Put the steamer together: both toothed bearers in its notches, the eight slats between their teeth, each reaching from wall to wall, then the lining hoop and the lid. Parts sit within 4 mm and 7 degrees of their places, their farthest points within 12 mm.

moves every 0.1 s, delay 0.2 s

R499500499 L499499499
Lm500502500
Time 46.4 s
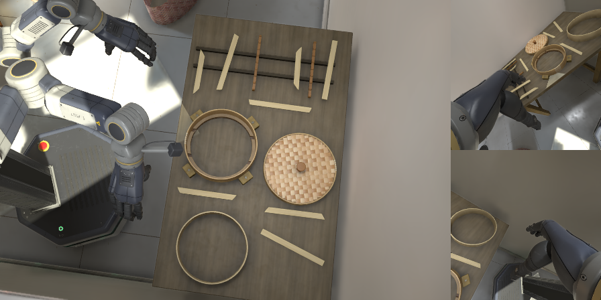C578 R446787291502600501480502402096t515488623i521606624m504606625r487607622l472604602e384762351 L432801384502600496403503525096t515512623i521394624m504394625r487393622l472396602e351803393

Li498500500m500519499r500511501l500502501
L499500500i496500500m500544485r500542494l502524507
Li495500500m502556462r502564467l506554496
Lm502542456r503552448l507562468
Li498500500m502519468r502524454l504539454
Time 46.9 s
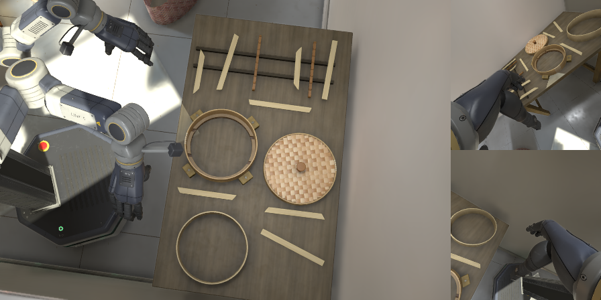C578 R446787291502600501480502402096t515488623i521606624m504606625r487607622l472604602e384762351 L432801384502600496403503525081t515512623i518394624m504438610r488435615l474421609e351804393

Lr501504475l502512462
Lm500502493
Lm500500495r500500498
Rm500498500 Lr500500498l500500498
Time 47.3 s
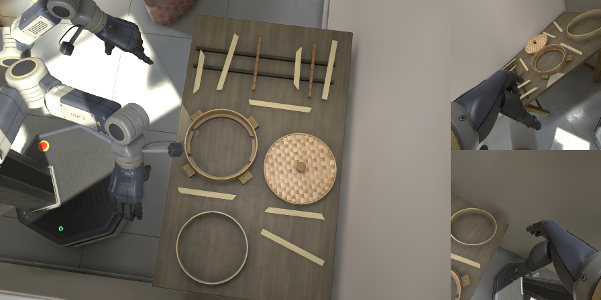C578 R446787291502600501480502402096t515488623i521606624m504606625r487607622l472604602e384762351 L432801384502600496403503525071t515512623i516395624m506457577r490460568l479461561e351804393

Ri498500500m500481499r500489501l500498501
Ri496500500m500456485r500458494l502476507
Ri495500500m502444462r502436467l506446496
Rm502457456r503448447l507438468
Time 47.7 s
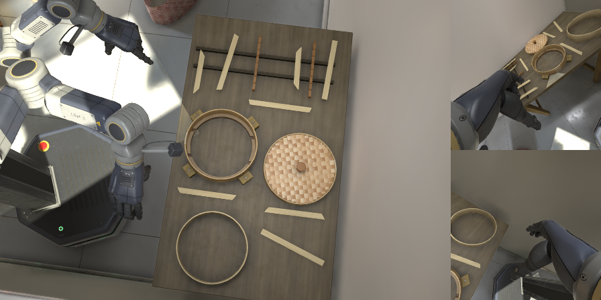C578 R446787291502600501480502402086t515488623i518605624m504574618r487579621l473590608e384762351 L432801384502600496403503525072t515512623i516395624m506456574r490460566l478461560e351804393

Ri498500500m502481468r502475456l504461454
Rl502488462
Rm500499494
Rm500500495r500501495l501500494
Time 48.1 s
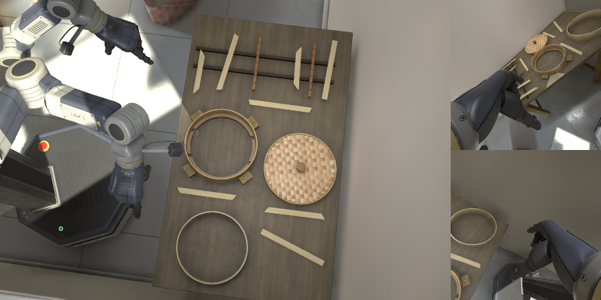C578 R446787291502600501480502402071t515488623i516605624m506544579r490539571l478539565e384762351 L432801384502600496403503525072t515512623i516395624m506456574r490460566l478461560e351804393

Rl500500498 B500502497
B502507490
B504514480
R499499502 B506522469
